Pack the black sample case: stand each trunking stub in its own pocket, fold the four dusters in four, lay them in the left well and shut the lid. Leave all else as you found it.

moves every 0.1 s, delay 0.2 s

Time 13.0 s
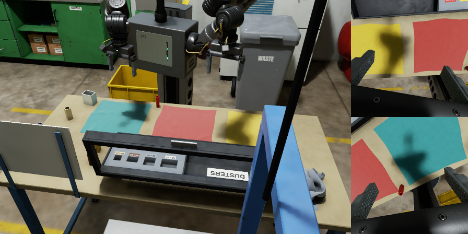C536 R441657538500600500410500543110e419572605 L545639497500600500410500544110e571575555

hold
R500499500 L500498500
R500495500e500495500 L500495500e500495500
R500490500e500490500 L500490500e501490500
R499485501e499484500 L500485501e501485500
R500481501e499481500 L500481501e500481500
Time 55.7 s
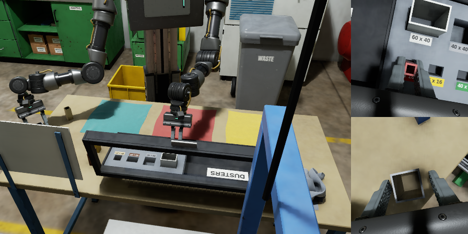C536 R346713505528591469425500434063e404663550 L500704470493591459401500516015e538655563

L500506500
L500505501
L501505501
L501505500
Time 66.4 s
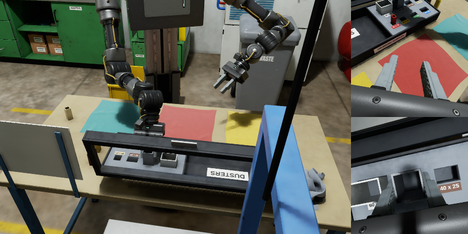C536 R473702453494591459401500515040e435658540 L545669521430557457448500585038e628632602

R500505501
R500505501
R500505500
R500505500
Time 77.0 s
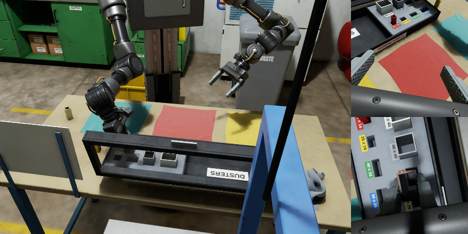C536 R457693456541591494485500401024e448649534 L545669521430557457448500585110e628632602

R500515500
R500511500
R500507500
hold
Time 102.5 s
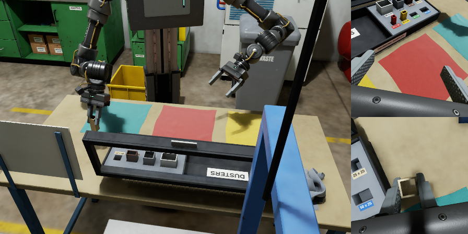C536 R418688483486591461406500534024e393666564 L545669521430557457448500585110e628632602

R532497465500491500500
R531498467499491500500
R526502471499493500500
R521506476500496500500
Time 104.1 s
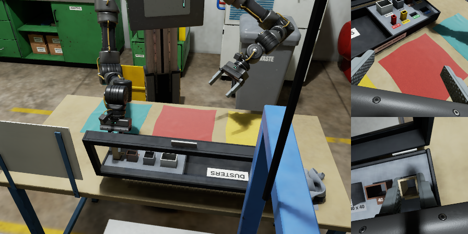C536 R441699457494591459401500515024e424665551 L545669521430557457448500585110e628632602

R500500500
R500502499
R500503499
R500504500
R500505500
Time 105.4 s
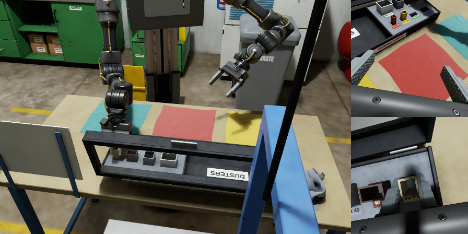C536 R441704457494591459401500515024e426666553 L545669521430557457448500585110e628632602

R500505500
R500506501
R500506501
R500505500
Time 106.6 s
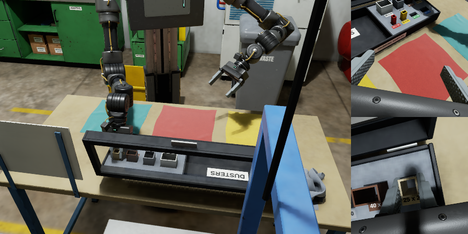C536 R441708457494591458401500515024e427667554 L545669521430557457448500585110e628632602

hold
hold
R500501500500500500512
hold
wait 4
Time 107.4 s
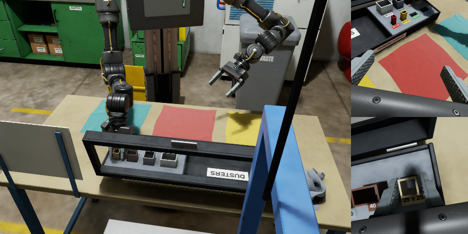C536 R441708457493591458401500515036e427667554 L545669521430557457448500585110e628632602

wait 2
R500496500
R500491500
R500485500
R499480500
R497478500
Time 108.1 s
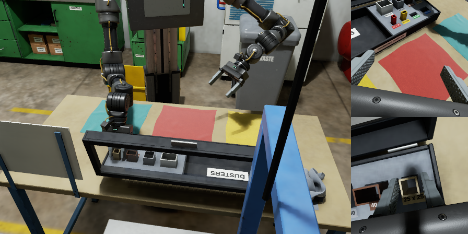C536 R441704457494590458401500515036e426666553 L545669521430557457448500585110e628632602

R493479500
R483484500501499500500
R472489500501498500500
R461496501500497499500
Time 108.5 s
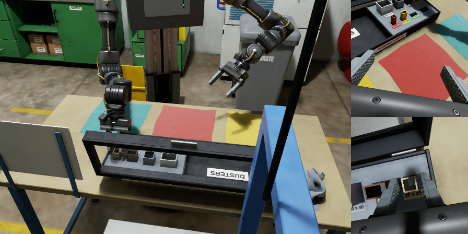C536 R439697457494590458401500515036e422665551 L545669521430557457448500585110e628632602

R455500501500497499500
R452502501500496500500
R451500500500496501500
R451501500500497501500
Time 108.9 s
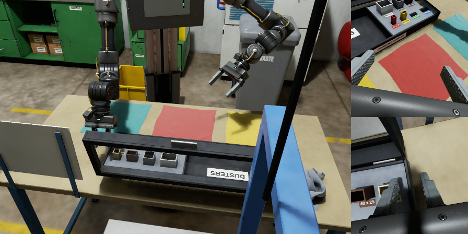C536 R423695457496591458401501511036e422667554 L545669521430557457448500585110e628632602

R451501500500497500500
R451501500500497500500
R452501501500497501500
R451501501500497501500
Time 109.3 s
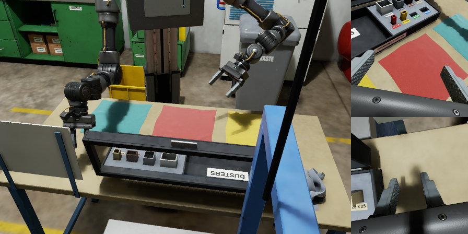C536 R403696457499591458400501505036e422666552 L545669521430557457448500585110e628632602

R451500500500497500500
R452500500500497500500
R451501500500497501500
R451501501500497501500
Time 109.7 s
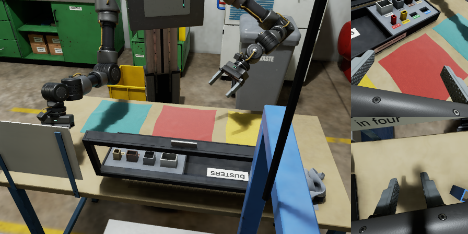C536 R380696457501591458400501500036e418662546 L545669521430557457448500585110e628632602

R451500501500497500500
R452500501500497500500
R451500501500497500500
R452501501500496500500
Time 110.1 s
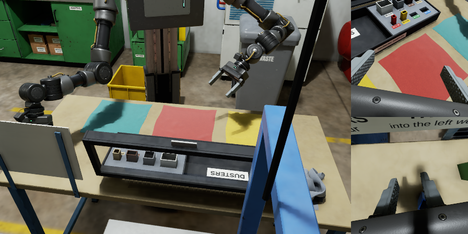C536 R362696457503591458400501495036e408656539 L545669521430557457448500585110e628632602

R453501501500497500500
R460504501500497500500
R468507501
R481512500500499501500
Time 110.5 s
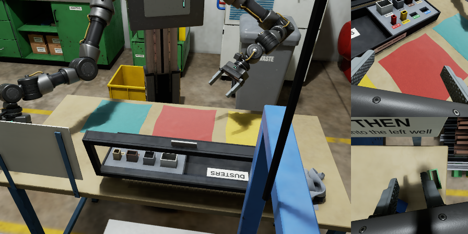C536 R341698457505591459401501490036e393648535 L545669521430557457448500585110e628632602

R491516500
R498519500
R499520501
R500520501
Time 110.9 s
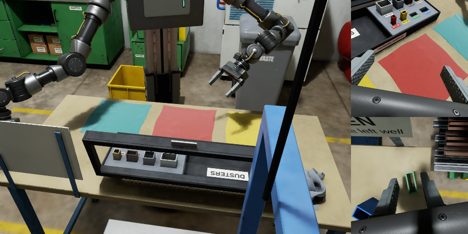C536 R336703457505591459401501489036e387645535 L545669521430557457448500585110e628632602

R500518500
R500514500
R500509500
hold
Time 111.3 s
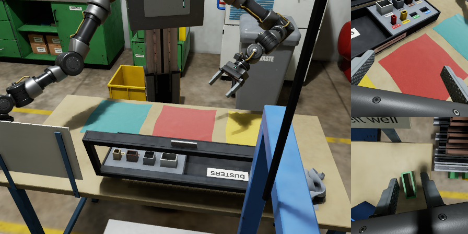C536 R335711457505591459401501489036e384644535 L545669521430557457448500585110e628632602

hold
hold
R500500500500500500496
hold
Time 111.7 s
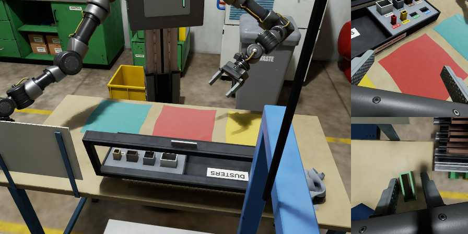C536 R335712457505591459401500489036e384644535 L545669521430557457448500585110e628632602

R500500500500500500496
R500500500500500500496
R500500501500500500496
R500500501499500500496
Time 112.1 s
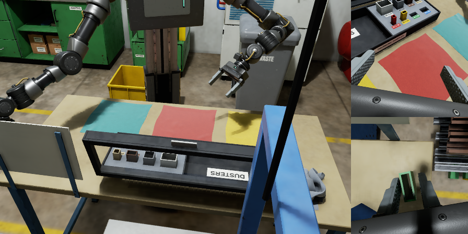C536 R335713457505591459401500489028e384643535 L545669521430557457448500585110e628632602

R500500500500500500496
R500500500500500500496
R500499500500500500496
R501500500500500500496
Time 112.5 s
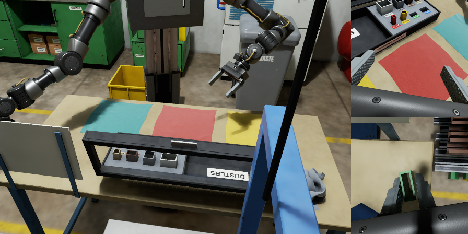C536 R335713457505591459401500489020e384644535 L545669521430557457448500585110e628632602

R500500500500500500496
R500500500500500500496
hold
R500500500500500500496
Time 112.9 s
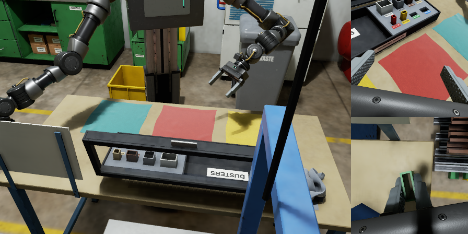C536 R335713457505591458401500489015e384644535 L545669521430557457448500585110e628632602

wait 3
Re494499504
Re488499507
Re484498509
Re483496507
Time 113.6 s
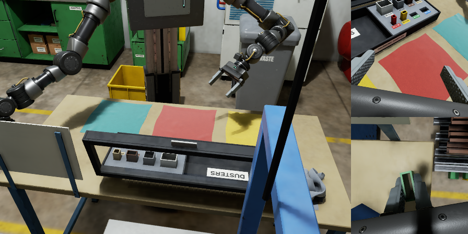C536 R335712457504591459401500489015e382643537 L545669521430557457448500585110e628632602

Re483493506
Re482490504
Re482488502
Re483486501
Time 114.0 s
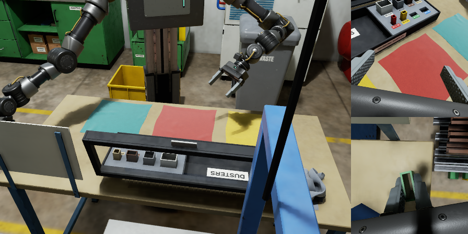C536 R335712457505591458401500489015e375641539 L545669521430557457448500585110e628632602

Re484484499
Re486483497
Re488482495
R500497500
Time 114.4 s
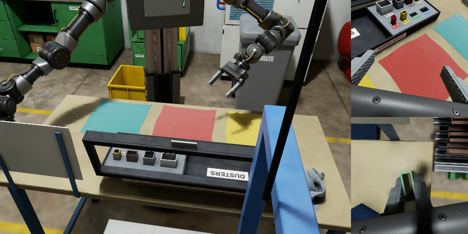C536 R335712457505591458401500489015e369635539 L545669521430557457448500585110e628632602

R500494501
R500487500
R500480501e493500506
R503476502500499500500
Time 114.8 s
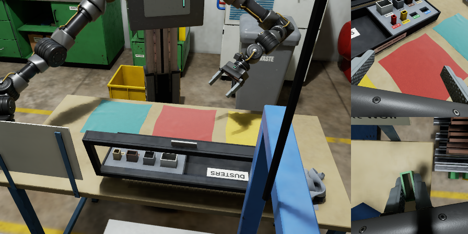C536 R335709457505591458401500489015e367633540 L545669521430557457448500585110e628632602

R507474504500498499500
R515474509500496499500
R523473514500493499500
R531476518500491500500
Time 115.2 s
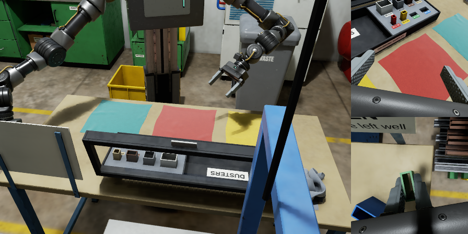C536 R338700459506591458401500487015e364636544 L545669521430557457448500585110e628632602

R536479518500490500500
R541485514500489500500e498506511
R546492511501489499500e485496514
R549498511501488499500e482493514
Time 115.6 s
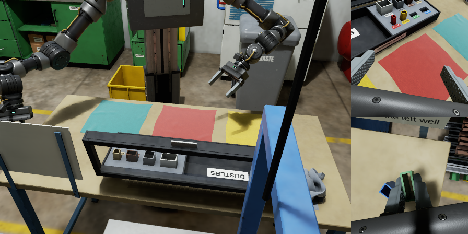C536 R352691466510590459404499474015e365641550 L545669521430557457448500585110e628632602

R552501511501486498500e488495511
R552500510500486498500e494497506
R552499509500487499500e498498502
R552500509500487499500e500500499
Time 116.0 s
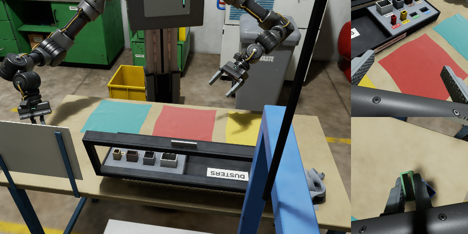C536 R373690470518591462410500457015e360640555 L545669521430557457448500585110e628632602

R551500509500487499500e502500496
R551499509500487499500e504500494
R551498509500487499500e506499491
R551499509500487499500e504496488
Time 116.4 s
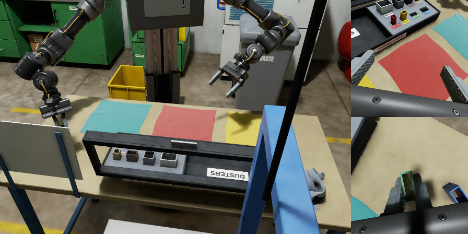C536 R394690474524591466419500442015e361640554 L545669521430557457448500585110e628632602

R550499509500487499500e502491486
R550499508500487499500e502488483
R549499507500486500500e504486479
R548500505500485500500e508488476
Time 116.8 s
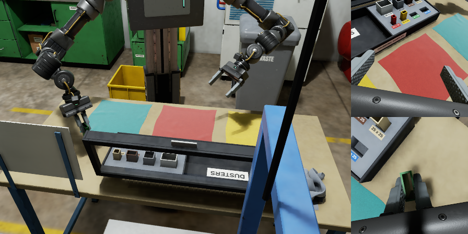C536 R414690478530591471431500428015e362637548 L545669521430557457448500585110e628632602

R546500502500485499500e513489475
R545500499500484499500e517490473
R542500497500483500500e520489472
R541501497500482500500e525492472
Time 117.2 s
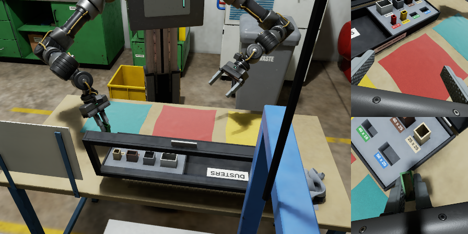C536 R434690480536591479448500415015e368632538 L545669521430557457448500585110e628632602

R542501497500482500500
R542502497500483500500
R540502497500484500500
R537503497500487500500
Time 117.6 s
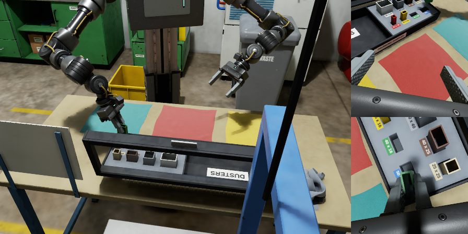C536 R451691478540591488471500404015e380631527 L545669521430557457448500585110e628632602

R533504497500491500500e526495483
R527506497e519491485
R522508496500499500500e516494489
R517509497
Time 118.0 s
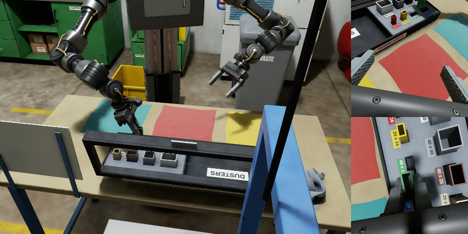C536 R465693477541591494485501401015e391629520 L545669521430557457448500585110e628632602

R512511499
R506509499
R502507500
R500504500
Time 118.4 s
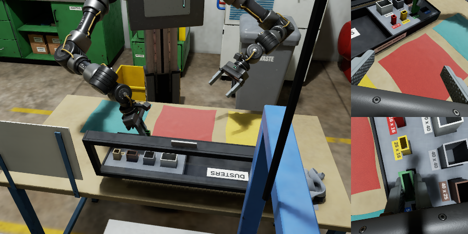C536 R471697476541591494485501401015e396630519 L545669521430557457448500585110e628632602

hold
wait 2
R501501500
R501502500
R501503500
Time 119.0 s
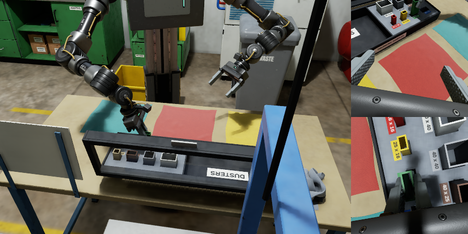C536 R471698476541591494485501401015e396630519 L545669521430557457448500585110e628632602

R500504500
R500505500
R500505500
R500505500
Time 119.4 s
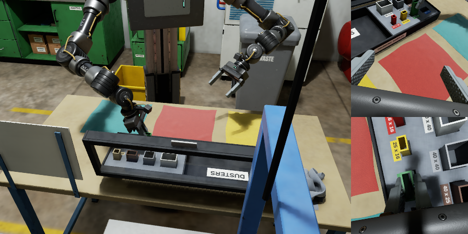C536 R471700476541591494485501401015e397631519 L545669521430557457448500585110e628632602

R500506500
R500506500
R500505500
R500505500
